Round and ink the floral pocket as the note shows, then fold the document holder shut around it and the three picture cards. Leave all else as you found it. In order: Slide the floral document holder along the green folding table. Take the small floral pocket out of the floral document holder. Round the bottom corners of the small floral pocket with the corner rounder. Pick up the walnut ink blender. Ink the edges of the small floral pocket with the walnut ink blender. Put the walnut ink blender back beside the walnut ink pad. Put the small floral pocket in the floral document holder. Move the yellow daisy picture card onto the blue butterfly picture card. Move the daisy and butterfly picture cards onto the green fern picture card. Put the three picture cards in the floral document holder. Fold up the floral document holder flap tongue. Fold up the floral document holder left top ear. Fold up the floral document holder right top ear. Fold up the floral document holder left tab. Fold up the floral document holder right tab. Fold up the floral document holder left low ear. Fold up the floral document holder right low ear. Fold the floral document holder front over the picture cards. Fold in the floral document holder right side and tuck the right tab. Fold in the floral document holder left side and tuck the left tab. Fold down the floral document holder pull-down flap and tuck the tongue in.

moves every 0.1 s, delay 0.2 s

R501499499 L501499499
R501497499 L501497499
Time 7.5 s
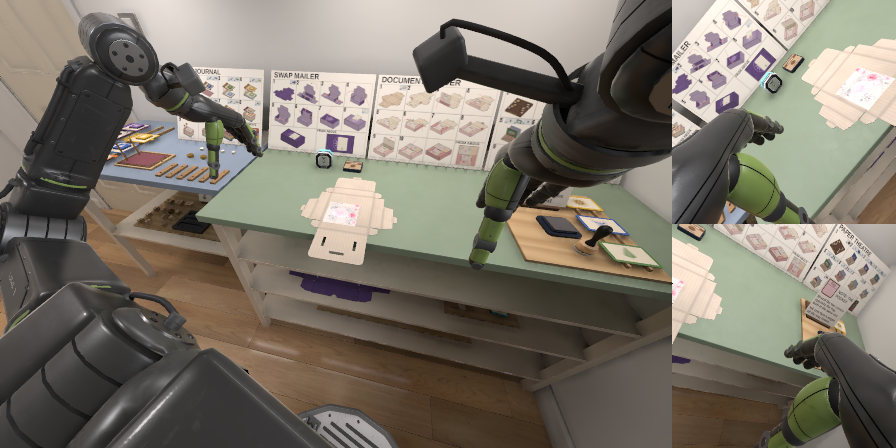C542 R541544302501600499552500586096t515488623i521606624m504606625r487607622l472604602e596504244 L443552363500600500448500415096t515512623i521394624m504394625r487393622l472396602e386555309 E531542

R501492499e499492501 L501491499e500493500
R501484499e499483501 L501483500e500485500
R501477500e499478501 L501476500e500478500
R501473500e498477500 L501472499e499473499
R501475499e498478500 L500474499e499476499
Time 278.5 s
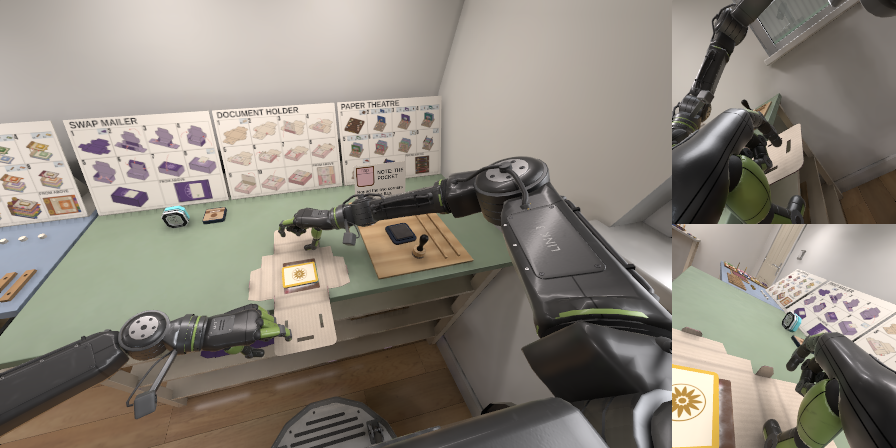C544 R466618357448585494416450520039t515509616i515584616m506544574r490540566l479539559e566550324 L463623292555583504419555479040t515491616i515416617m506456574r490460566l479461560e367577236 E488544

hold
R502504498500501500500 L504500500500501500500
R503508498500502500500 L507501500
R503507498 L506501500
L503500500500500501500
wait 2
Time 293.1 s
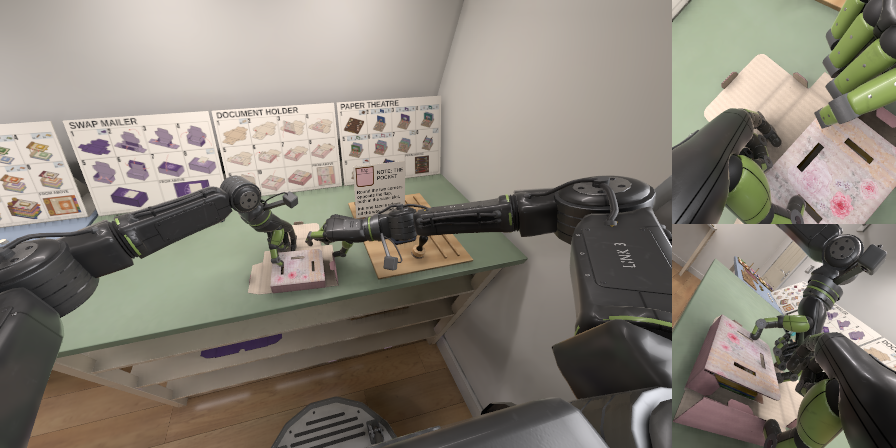C544 R487614347450585513414449506040t515509616i515585616m506544574r490540566l479539559e592551313 L462619346514587452477456413040t515491616i515416616m506456574r490460566l479461560e398561291 E488544

R515512502
R500511499 Lt500500499
R485506496 Li500490501
R480502495
R486500496 Lt500499500
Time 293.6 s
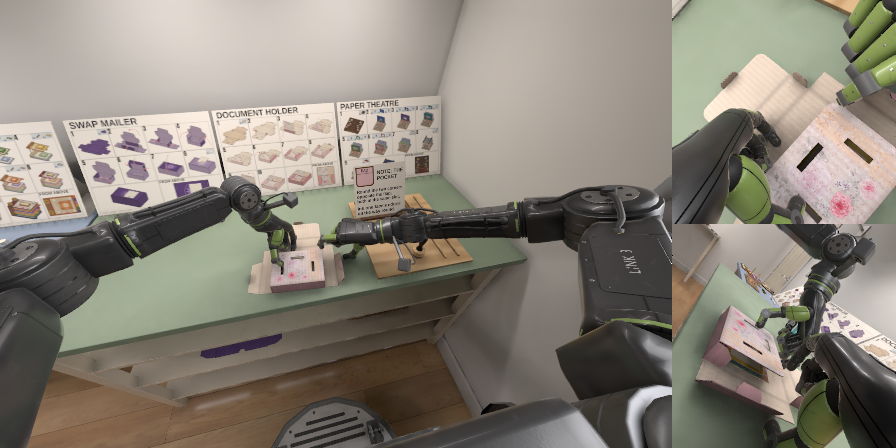C544 R492619347447584511415447503040t515509616i515585616m506544574r490540566l479539559e593554312 L462619346514587452477456413040t515491615i515416616m506456574r490460566l479461560e398561291 E488544

R492497498500499500500
R496495498500497500500
R497493498500496500500
R496492498500496500500
R495491498500495500500t501502499 Li500490501
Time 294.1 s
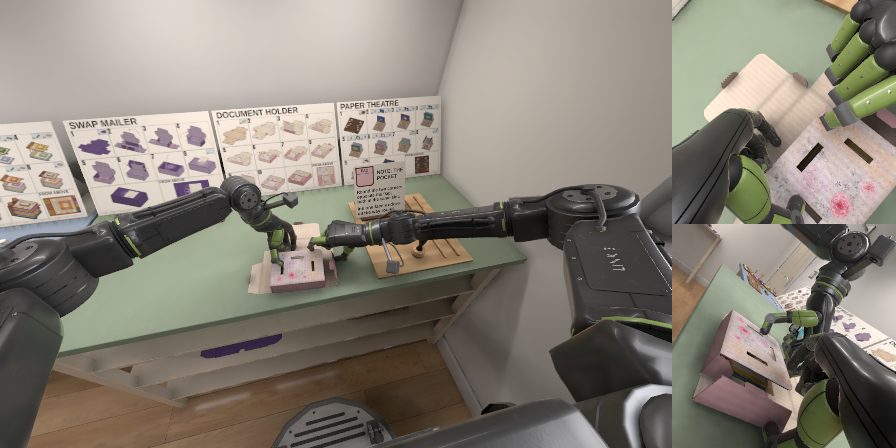C544 R487618346448585509415447501041t515508616i515585616m506544574r490540566l479539559e590553314 L461619346514587452477456413040t515490615i515416616m506456574r490460566l479461560e398561291 E488544

R494491498500495500500 Lt499500500
R493492497500496500500
R492493497
R491493498500499501500t501502500 Lt500500501
R491494498
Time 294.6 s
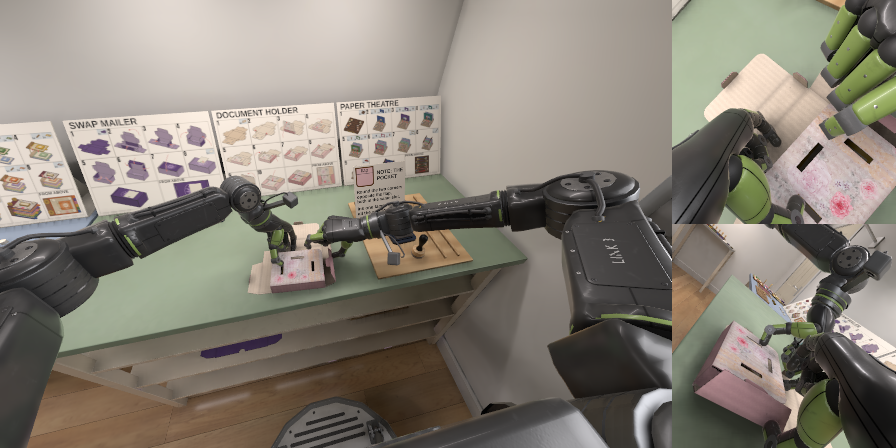C544 R485614345447585506415448495040t515509615i515585616m506544574r490540566l479539559e587549315 L461619346514587452478456413040t515490615i515416616m506456574r490460566l479461560e398561291 E488544

R493496498
R496498498
Lt500501500
hold
Rt501500500
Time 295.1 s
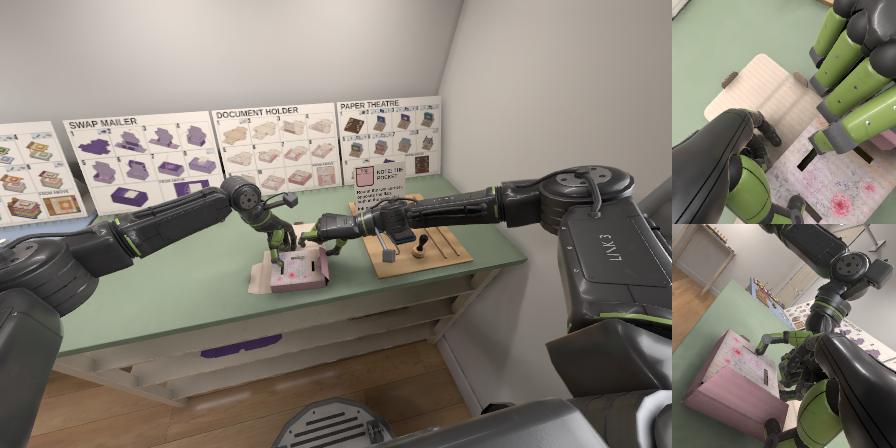C544 R482612345447585505415447494039t515510615i515585616m506544574r490540566l479539559e586549316 L462619345514587452477456413040t515490616i515416616m506456574r490460566l479461560e398561291 E488544

R504499499499508501500
R510498499498520502500t501499500
R515496499498528502500 Lt499499499
R517496499498530502500
R517497500497530502500e526550468
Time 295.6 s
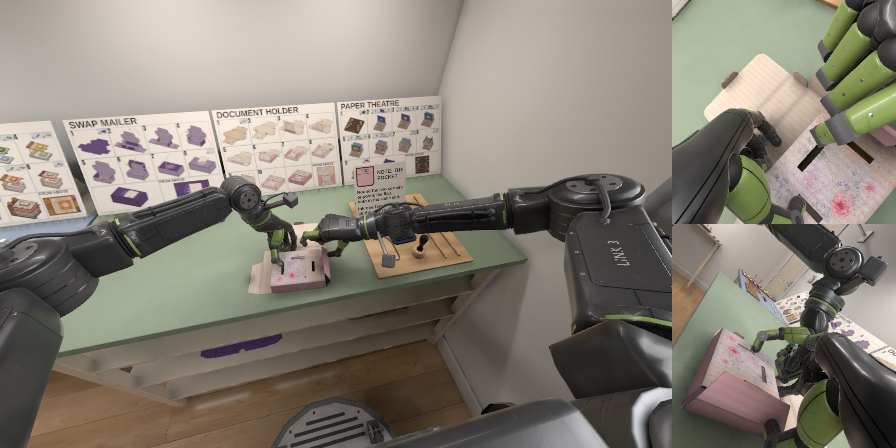C544 R485612345447584514417446511039t515510615i515585616m506544574r490540566l479539559e596556310 L462619345514587452477456413041t515491616i515416616m506456574r490460566l479461560e398561291 E488544

R517498500498531502500e515546472
R513498498499531501500e504540480
R509500495499531501500t499500500e493535490
R505503493499531501500
R502504491500531500500
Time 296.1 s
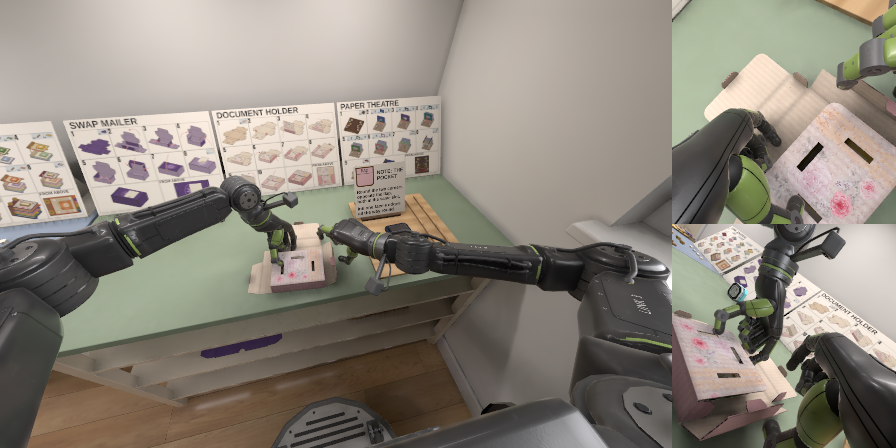C544 R493611345460584537438445556040t516509615i515585616m506544574r490540566l479539559e602578298 L461619346514587452477456413040t515491615i515415616m506456574r490460566l479461560e398561291 E488544

R501505489500531499500 Lt500500501
R500505489500531499500 Li499491501
R500505489499530499500e449536507
R499506489499530499500e446531506 Lt501500500
R497510490500524499500e455524502
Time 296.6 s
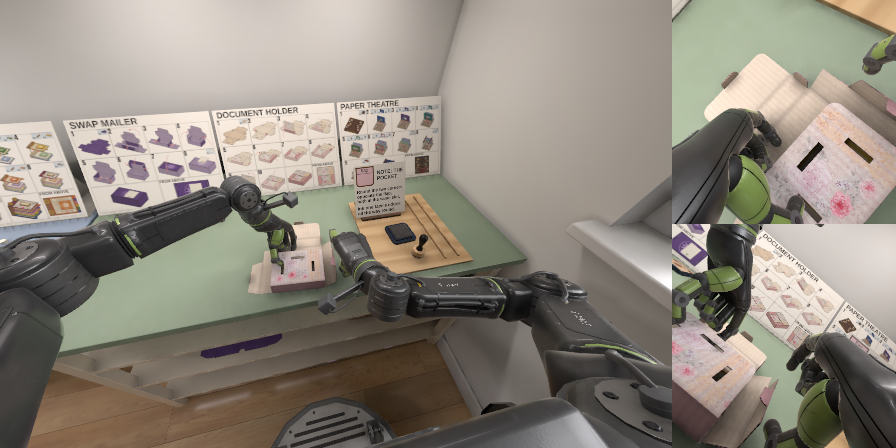C544 R496613341485584552478446581039t515510615i515585616m506544574r490540566l479539559e583598300 L462619346514587452477456413040t514491616i515416616m506456574r490460566l479461560e398561291 E488544

R495515493500514499500
R495513496500506499500
hold
hold
hold
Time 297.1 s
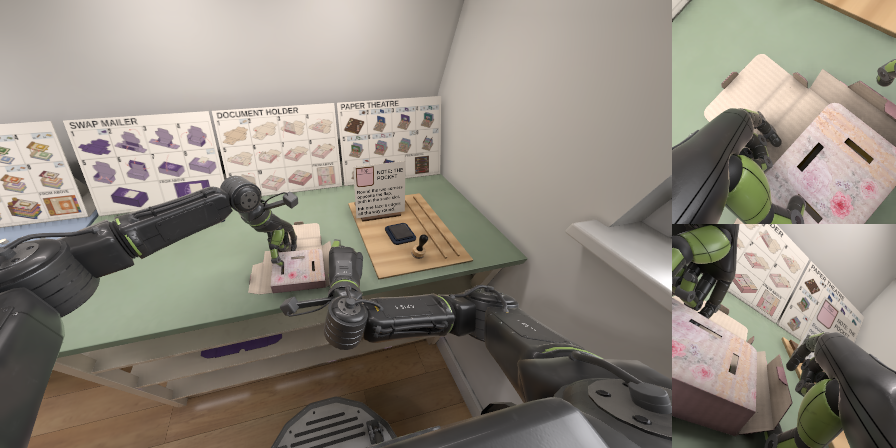C544 R496619337502585553503447585039t514510615i515585616m506544574r490540566l479539559e570606299 L462619346514587452477456413040t515491616i515416616m506456574r490460566l479461560e398561291 E488544

hold
R495497499500494500500
R491496499500487500500
R491495499499484500500
R492495499498484500500t501500500
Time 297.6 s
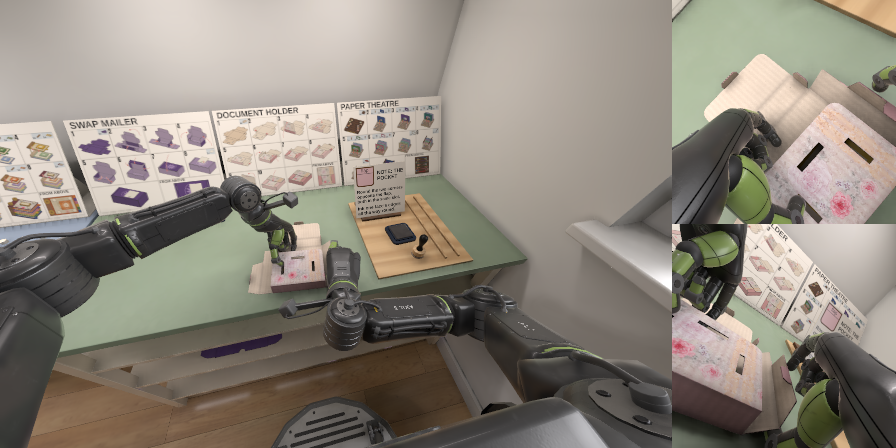C544 R494618337497585553495447585040t514510615i515585616m506544574r490540566l479539559e572605300 L462619346514587452477456413040t515491616i515416616m506456574r490460566l479461560e398561291 E488544

R493495499496485500500
R493496499495486499500e513485507
R493497499494488499500 Lt500499499
R493498500494491499500
R495499500495494499500t501499501
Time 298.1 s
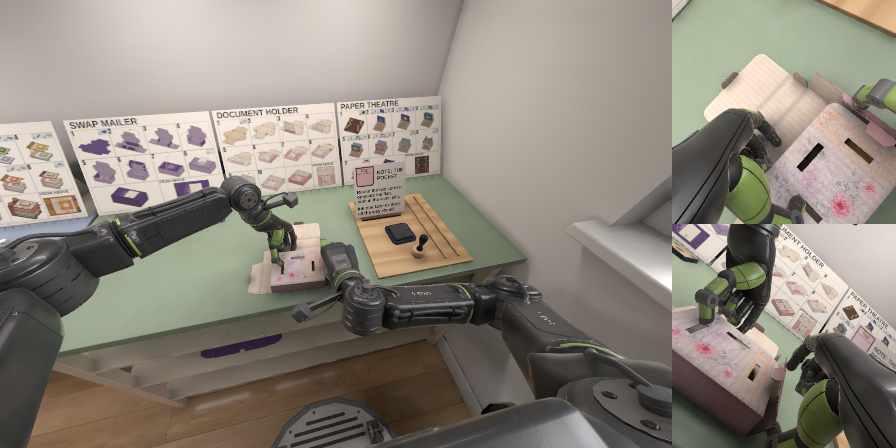C544 R489617337485589544472453584040t515509615i515585616m506544574r490540566l479539559e579598302 L462619346514587452477456413040t515491615i515416616m506456574r490460566l479461560e398561291 E488544

R496499499497496498500
R498499499498497499500
Li500491501
Lt500500501
hold
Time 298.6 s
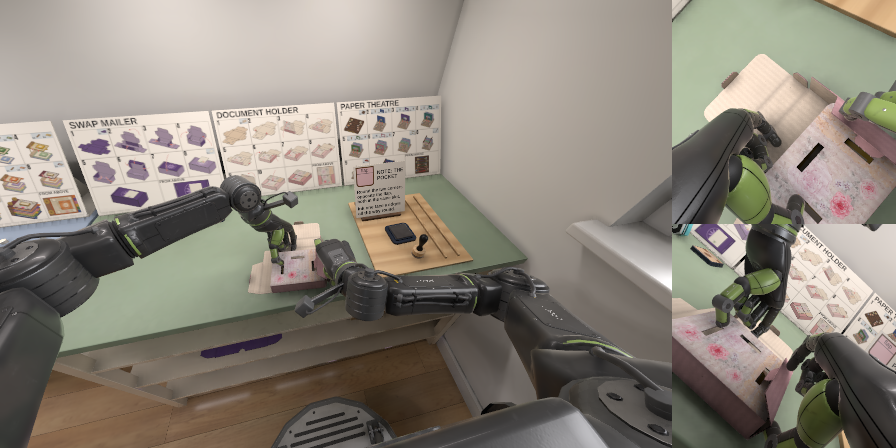C544 R488617337484591538465459584041t515509616i515585616m506544574r490540566l479539559e580596303 L462619346514587452477456413039t515490615i515416616m506456574r490460566l479461560e398561291 E488544

Rt502501499 Lt499501501
hold
hold
R500500500
hold
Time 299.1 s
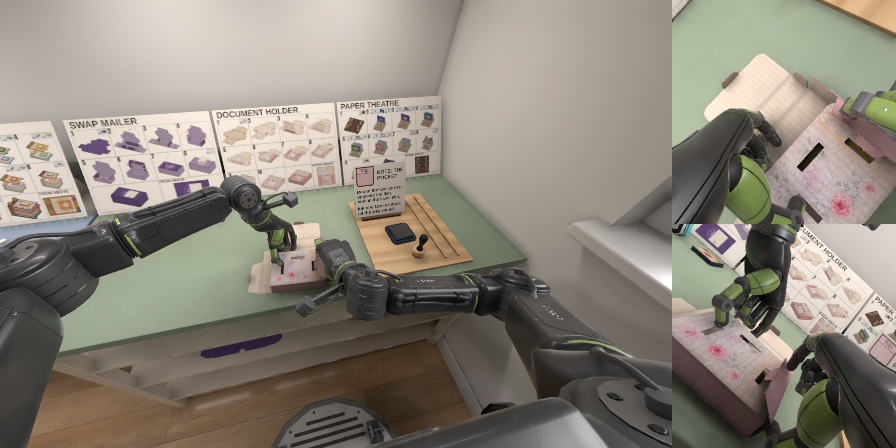C544 R488617337484591538465459584040t515509615i515585616m506544574r490540566l479539559e580596303 L462619346514587452477456413040t515491616i515416616m506456574r490460566l479461560e398561291 E488544

hold
hold
R499499499499500500500
Rt501500500 Lt500500499
Rt500501500
R499499500
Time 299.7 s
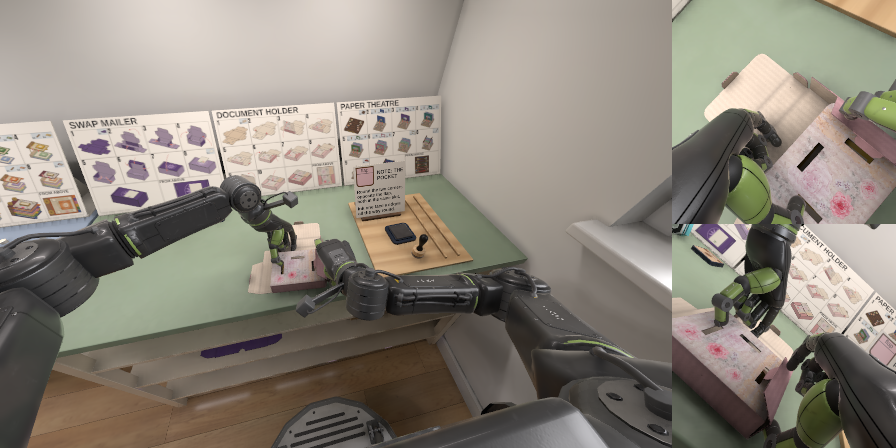C544 R487617337484591537465459584040t516509615i515585616m506544574r490540566l479539559e580596303 L462619346514587452477456413040t515491616i515416616m506456574r490460566l479461560e398561291 E488544

Li499491500
Rt501500500
Rt501500500 Lt500500501
R499499499500499499500
R498499499
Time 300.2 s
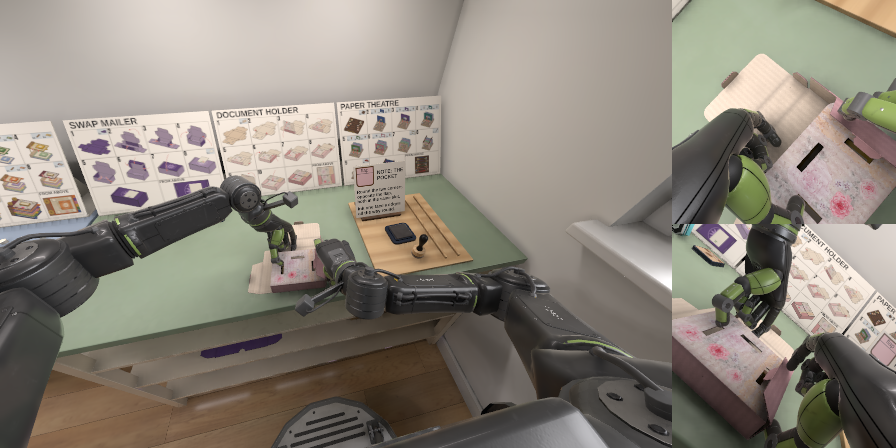C544 R487617337484591537465459584039t515510615i515585616m506544574r490540566l479539559e580596304 L462619346514587452477456413040t515491615i515415616m506456574r490460566l479461560e398561291 E488544

Rt501500500
R499499500499500500500
Li499491501
Rt501500500 Lt500499500
Rt501500500
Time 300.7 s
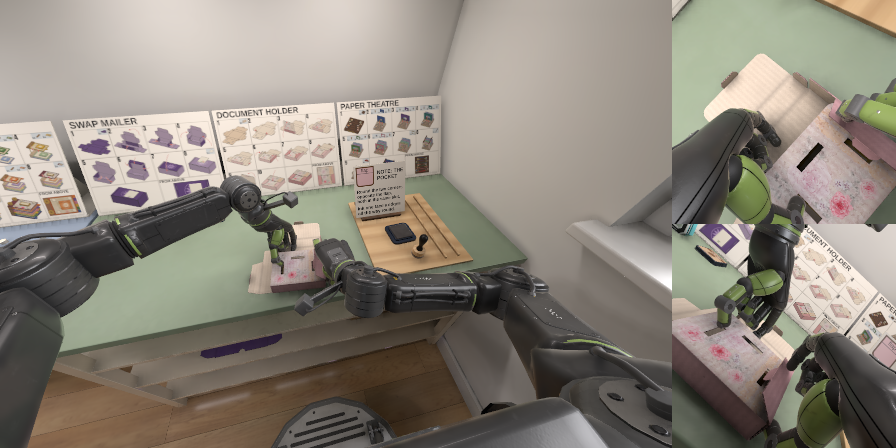C544 R487617337484592536463460584040t515509615i515585616m506544574r490540566l479539559e580595304 L462619346514587452477456413040t515491616i515415616m506456574r490460566l479461560e398561291 E488544

R500500499498499499500
R499500499497498499500 Li500491501
R499500500496498498500
R499501500495498498500
R499501500496498498500
R499500500496499498500
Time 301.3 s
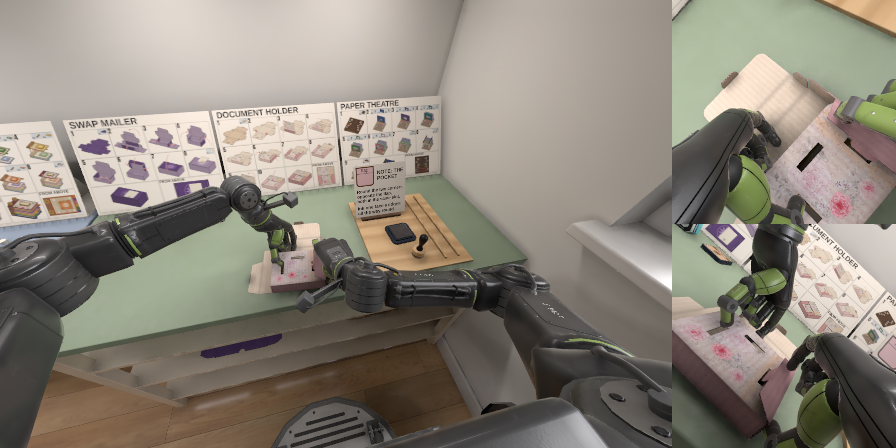C544 R487618337486594531460465585040t515509615i515585616m506544574r490540566l479539559e580594305 L462619346514587452477456413040t515490616i515416616m506456574r490460566l479461560e398561291 E488544

R499500500496500498500i500499500
R500500500497500499500
R500500500 Li499492502
hold
hold
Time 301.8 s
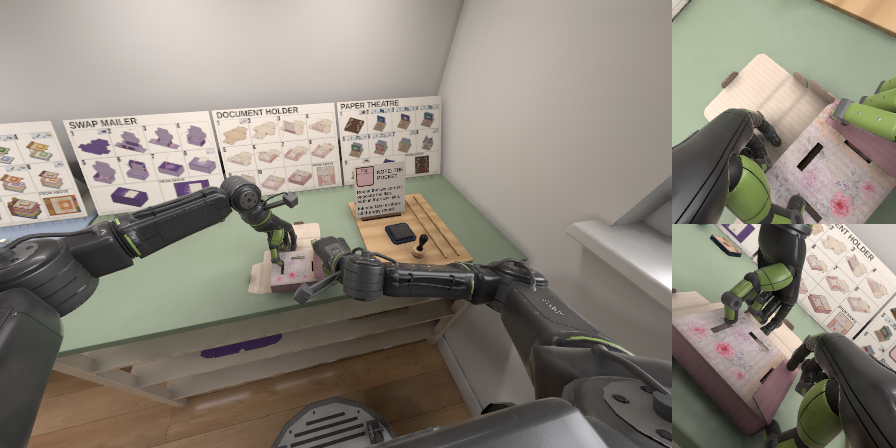C544 R487618337488596525458472586040t515509615i515584616m506544574r490540566l479539559e579593306 L462619346514587452477456413040t515490616i515416616m506456574r490460566l479461560e398561291 E488544

R502495500 L500493497t500502503i500489504
R504489500i499500500 L498483498500501500500t500501500i500491502
R504481500e501488507 L492476501509506498500t500500499i500494500
R501478500498499499500 L485476501519511497500i500506497
R494484507489496497500t499500500i501500500 L481483499524514498500i500507498
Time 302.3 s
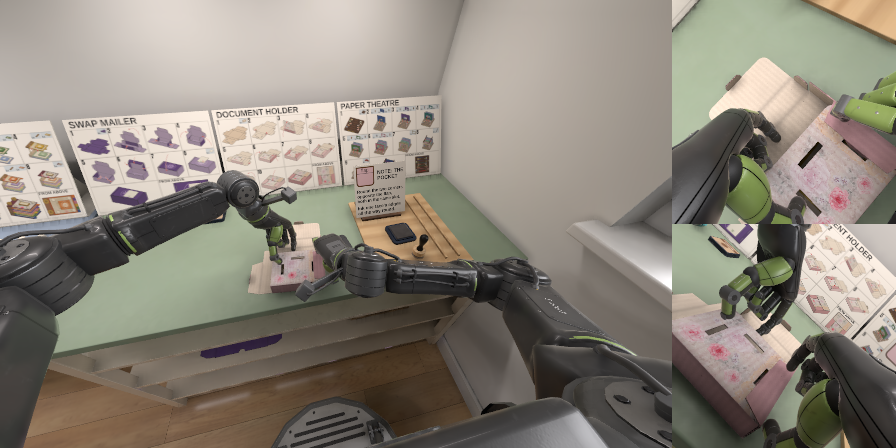C544 R488614337487596525458472586040t516509615i514584616m506544574r490540566l479539559e580590307 L460613345514589456474460412045t515491616i515407619m506456574r490460566l479461560e395558289 E488544

R488493515481494496500 L480491497524515500500i500507498
R485497519476492496500 L480498496523516501500
R485499519475492496500 L480501495522516501500
R486499519475492496500 L480501494522516501500e476506469
R487501517475494496500 L481502494523515502500e478504469
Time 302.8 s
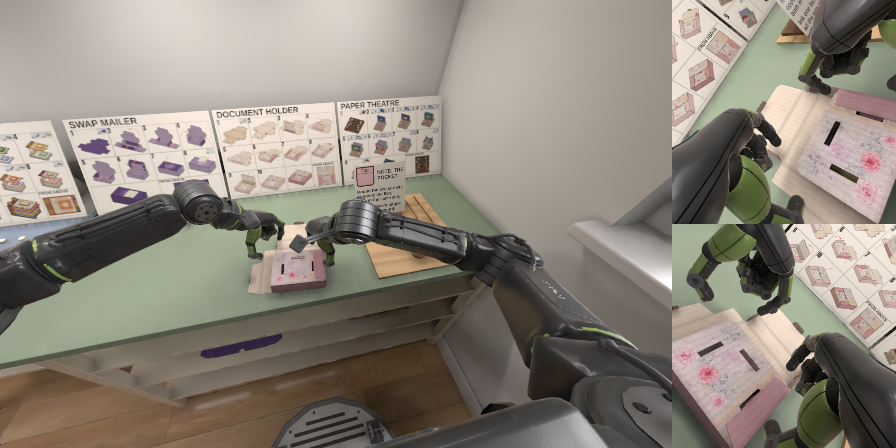C544 R483611343494599491448505585039t515509615i515584616m506544574r490540566l479539559e572582315 L450610346507600494448499414040t515491615i515415616m506456574r490460566l479461560e380560275 E488544

R489505513475498497500 L482505494522514502500e481508469
R491511509475503498500 L484510494519513501500e485511472
R493515507476507497500 L490517497513509500500e492511482
R495517505478509497500 L498524498506505500500
R498510503487506498500 L502517499
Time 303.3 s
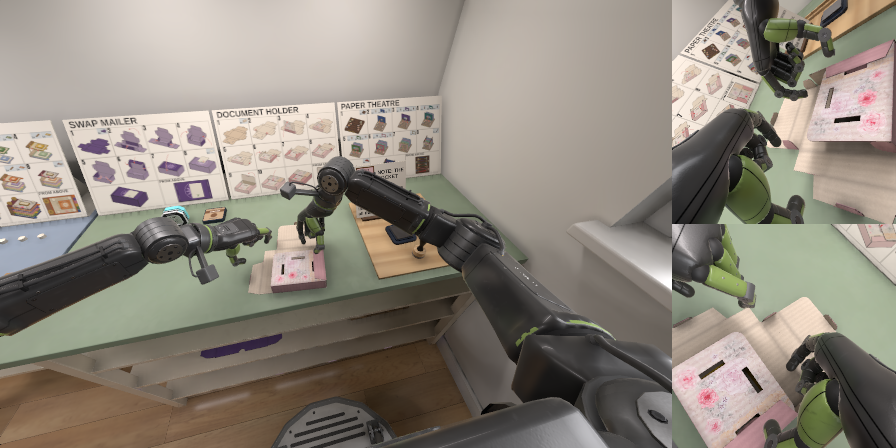C544 R477615349499585447448545573039t515509615i515584616m506544574r490540566l479539559e556579320 L441615345507596528429525434040t515491615i515415616m506456574r490460566l479461560e371564260 E488544

R500504500495503500500
R501499499500501500500
L501498499
hold
hold
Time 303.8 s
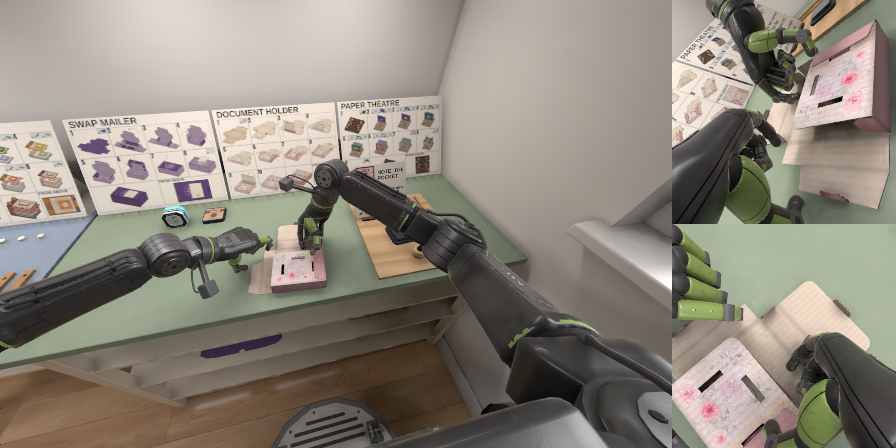C544 R476617349497577437453555569039t515509615i515584616m506544574r490540566l479539559e552579320 L441619345508595529428526435040t515491615i515415616m506456574r490460566l479461560e372566260 E488544

R502499500
hold
hold
hold
R500502499
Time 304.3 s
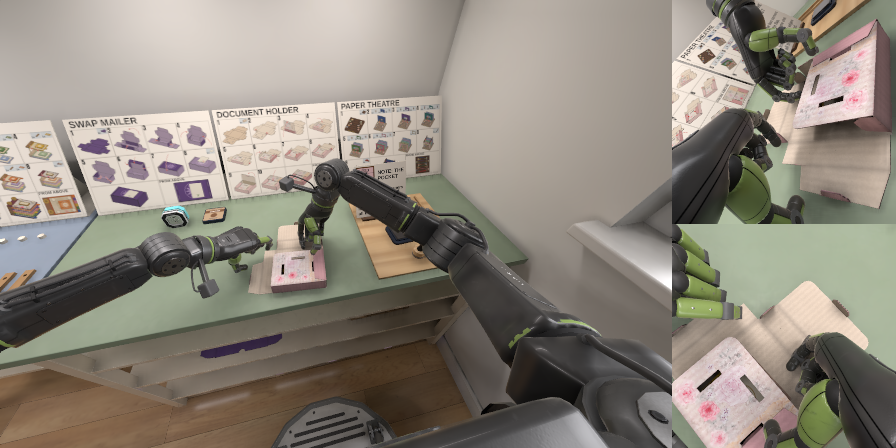C544 R476617349497578437454555570039t515509615i515584616m506544574r490540566l479539559e552579320 L441619345508595529428526435040t515491615i515415616m506456574r490460566l479461560e372566260 E488544

R500505499
R500507499
R500506499
R500504498
Ri499503501
hold
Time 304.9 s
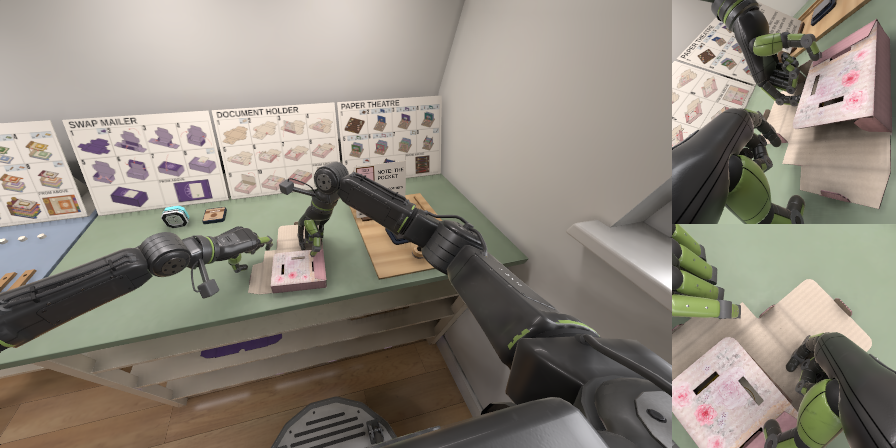C544 R476620349497578437453554570038t515509615i516582616m506544574r490540566l479539559e552580320 L441619345508595529428526435040t515491615i515415616m506456574r490460566l479461560e372566260 E488544

Ri499504501
Ri499505501 L501500499
L501504500501500500500
Ri499506501 L501508501
Ri500506501 L501506500
Ri500507501
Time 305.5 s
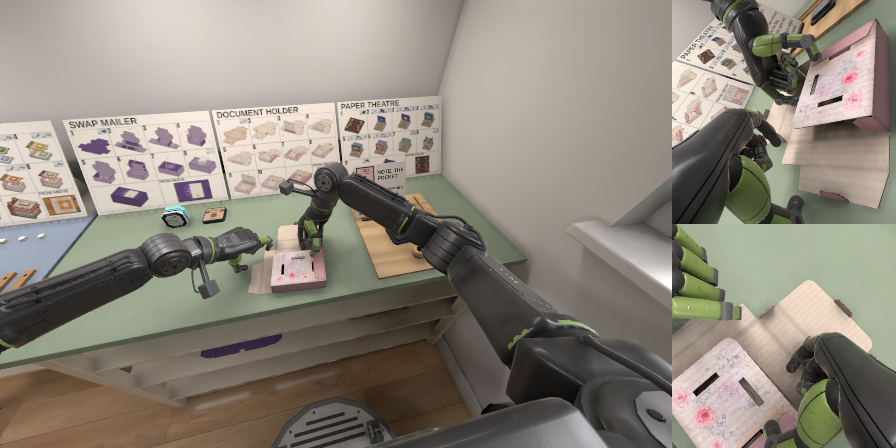C544 R475620349497578438453554570039t515509615i515582616m506544574r490540566l479539559e552580320 L441621346508595530428526435040t515491615i515415616m506456574r490460566l479461560e372568260 E488544

R501503498499500500500
Ri500507501
Ri500508501
L504501500t501501501
R501504498i500509501 L506501500
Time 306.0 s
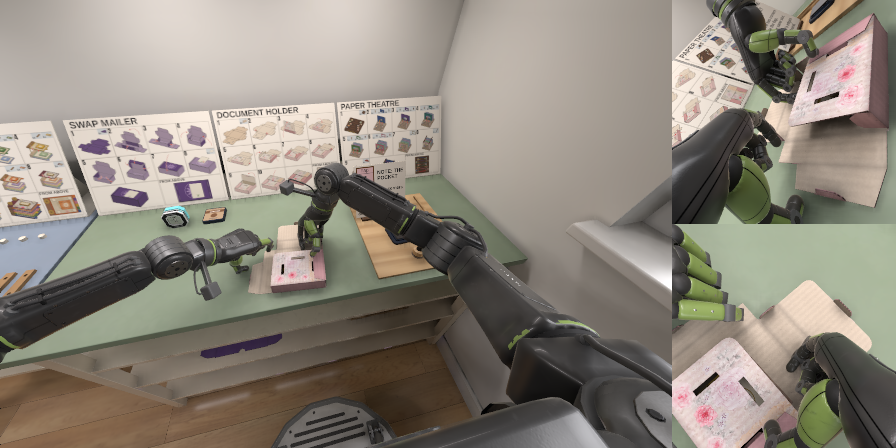C544 R475620350496578438453553570039t515509615i515582616m506544574r490540566l479539559e552580320 L441621346507595530428526435040t514490615i515415616m506456574r490460566l479461560e372568260 E488544

L508501500
L508501500
Ri499510501 Lt502501500
hold
Ri499511501 Lt503500500
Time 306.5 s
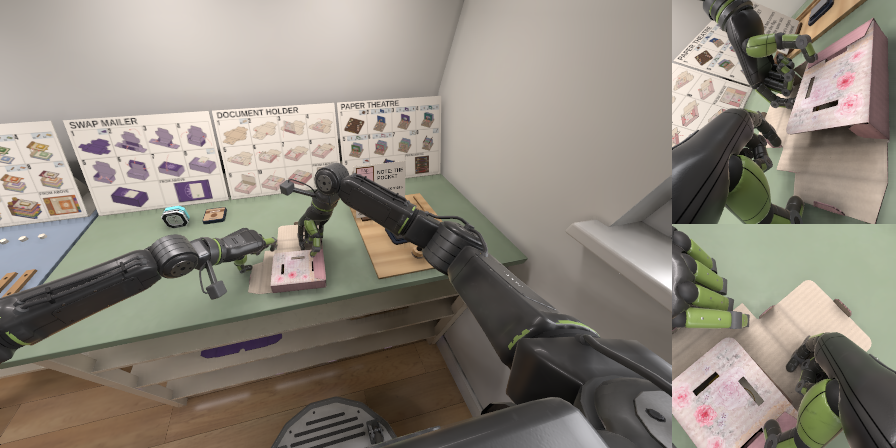C544 R475620350496578438453553571039t515509615i515582616m506544574r490540566l479539559e552581320 L444621347507595530428526435040t514491615i515415616m506456574r490460566l479461560e373569262 E488544

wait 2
Ri499512501 L502501499t503501501
L503501499
Lt503501501
Ri499513501 Lt504500500
Ri500513501
Lt505500500
L502500499
Ri500514501 L503497499501501499500
L503493498501503497500t505500500
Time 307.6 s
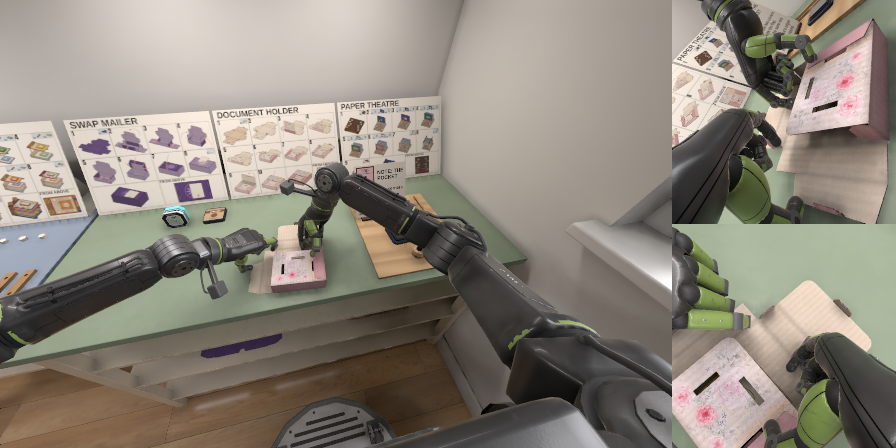C544 R475619350496579438453553571039t515509615i515583617m506544574r490540566l479539559e552580320 L444621347507595530428526436040t514491616i515415616m506456574r490460566l479461560e373569262 E488544

Ri499515500 L503491498501505496500
L504491498502506496500
L505492498502507495500t503498499
L505491498502507495500
Ri500515500 L506492498502508495500
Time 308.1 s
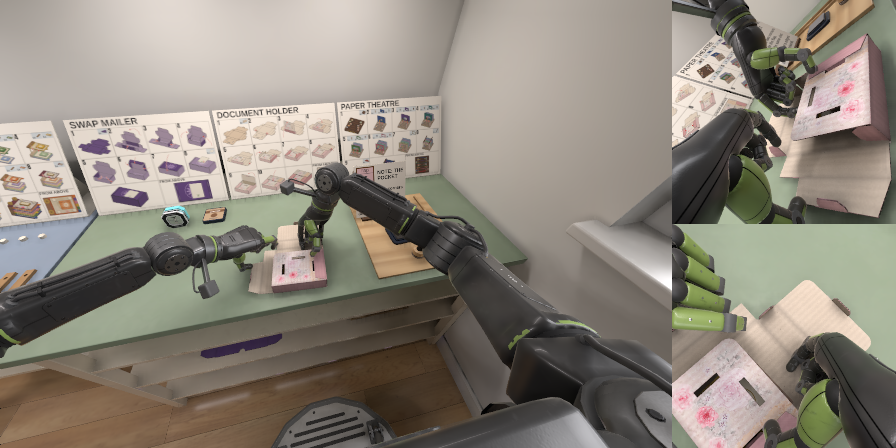C544 R476619350496579438453553571039t515509615i515583617m506544574r490540566l479539559e552580320 L445618346515594532424532443042t516492616i515415616m506456574r490460566l479461560e372566261 E488544

L508493498502508494500t503497499
Ri500516500 L509494499501508493500
L510495499501509493500
L509496499501510494500
L509497498501510493500t501499500
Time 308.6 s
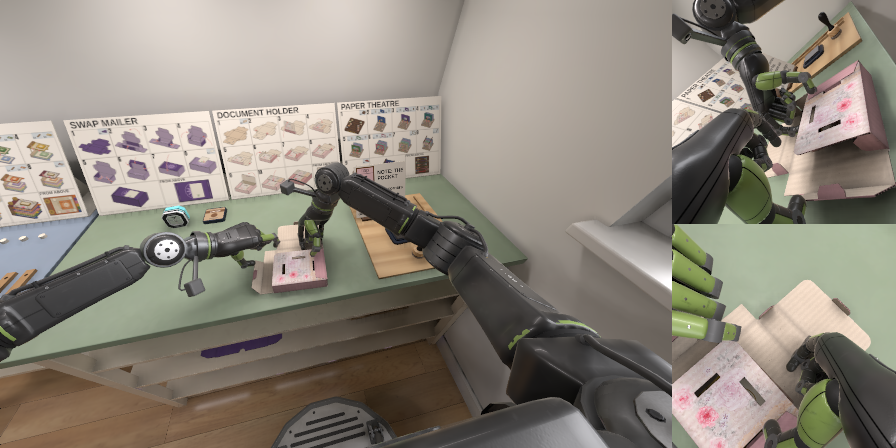C544 R476619350496579438453553571039t515509615i515583617m506544574r490540566l479539559e552580320 L448614345529590531420541457039t517490615i515415616m506456574r490460566l479461560e373571261 E488544

Ri500516499 L509498498501511492500
L508499498501511492500t499500500
L505499499501507495500
hold
Ri499516500 Lt499501501
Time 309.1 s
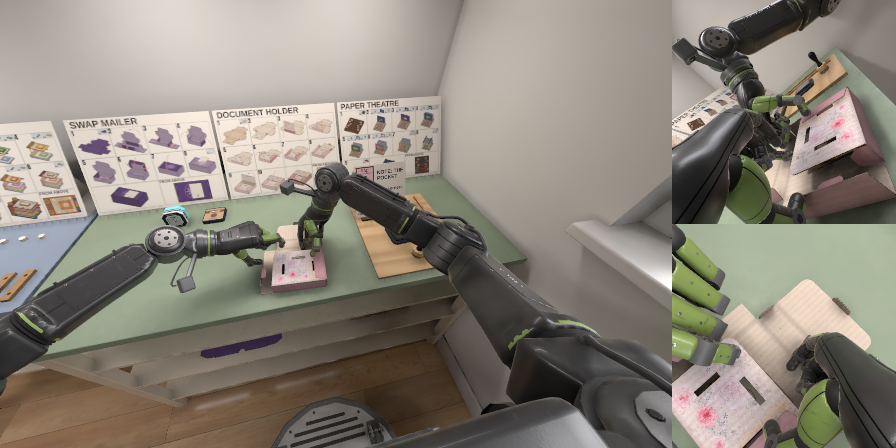C544 R475619350496578438453553571040t515509615i516584616m506544574r490540566l479539559e552580320 L452613344545586526419551472039t517489615i515415616m506456574r490460566l479461560e377580262 E488544

hold
Lt498501501
hold
hold
L499500499
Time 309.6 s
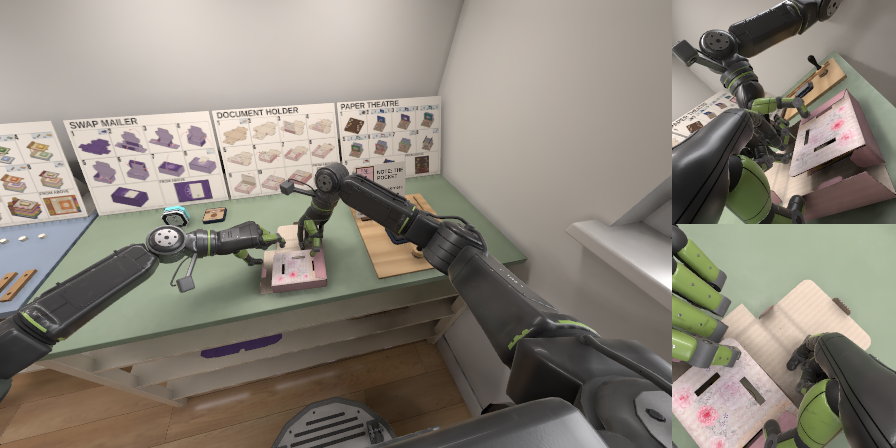C544 R475619350496579438453553571040t515509615i515585616m506544574r490540566l479539559e552580320 L453613344545585526419551472040t515491616i515415616m506456574r490460566l479461560e377580262 E488544

Ri498515501 L490501497500501499500
L481504495500501498500e495502490
L481509496500501498500e497504491
L490512497e500505495
L507509500e503504501
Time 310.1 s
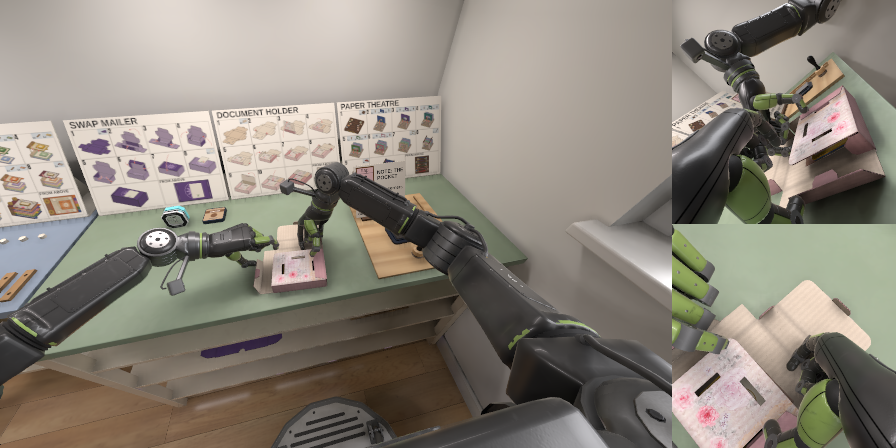C544 R475619350496579438453553571040t515509615i515584616m506544574r490540566l479539559e552580321 L446615343547585525419553473040t515491616i515415616m506456574r490460566l479461560e376581259 E488544

Ri499515500 L520505501
R501505498 L519501501
L512499501
Ri499515500 L506497500500501500500t501499499
L504495499500503500500t501498499
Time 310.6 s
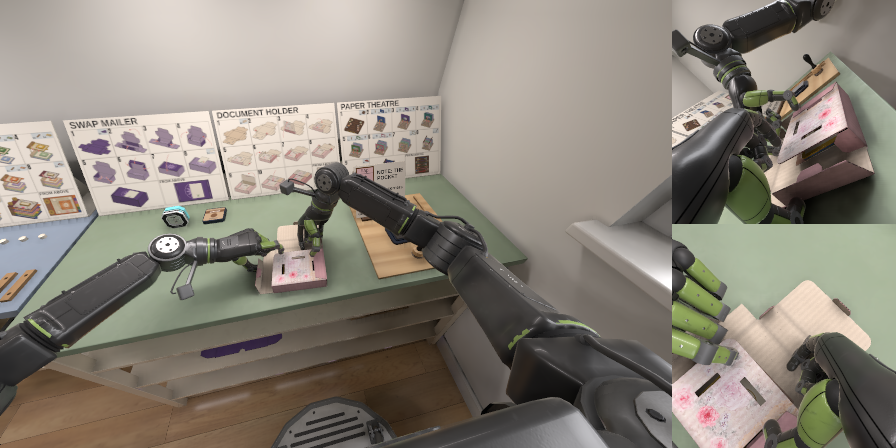C544 R475619350496579438453553571040t515509615i515584616m506544574r490540566l479539559e552580320 L452618343547585525419553473042t514492616i515415616m506456574r490460566l479461560e378582261 E488544

Ri500515500 L504493499500504500500
L505491499500505500500t501498500
L506490499500505499500
L507491500500505499500t501497500
L508492500
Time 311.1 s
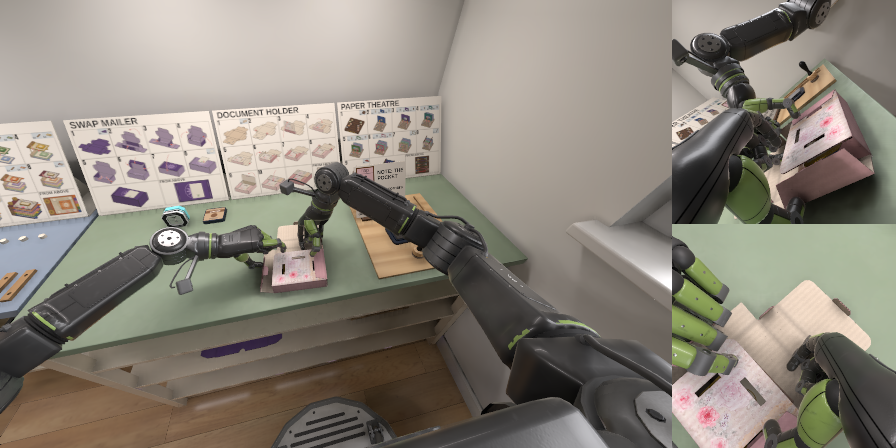C544 R475619350496579438453553571040t515509615i515584616m506544574r490540566l479539559e552580320 L453615343549585522418553479041t514492616i515415616m506456574r490460566l479461560e379582263 E488544

L508493501t501498499
Ri500515500 L509495500500501500500t501499500
L508495500
L505497500
L503498500
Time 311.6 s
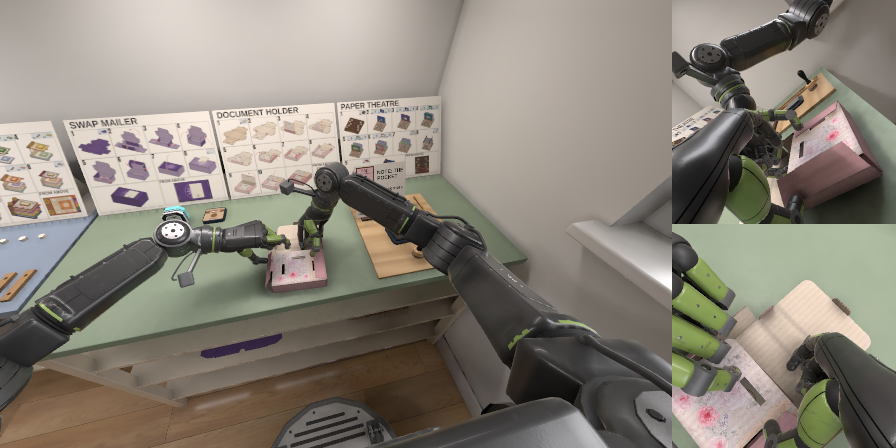C544 R475619350496579438453553571040t515509615i515584617m506544574r490540566l479539559e552580320 L457612343549585520417553482039t515490615i515415616m506456574r490460566l479461560e380581266 E488544

L501499500t501499500
Lt501500500
hold
hold
Le502507498
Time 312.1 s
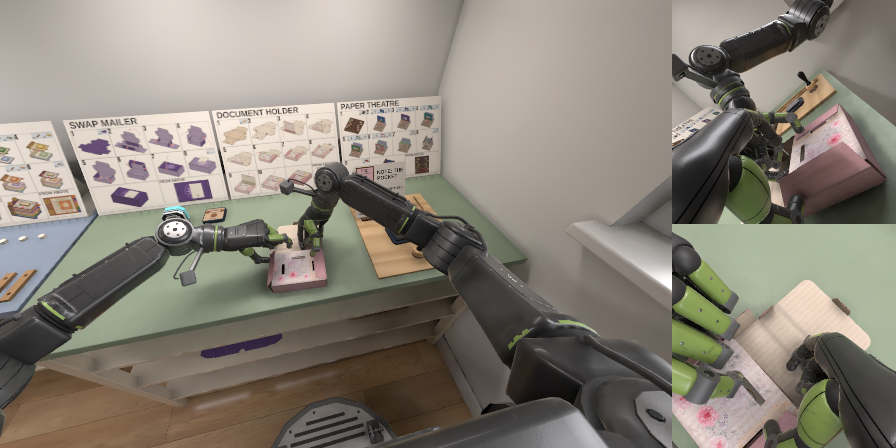C544 R475619350496579438453553571040t515509615i515584617m506544574r490540566l479539559e552580320 L457611343550585520417553482040t515490615i515415616m506456574r490460566l479461560e380581266 E488544

Ri499514500 Le506516497
Le509521496
Le511522496
L501499500e513522496
Le515523497
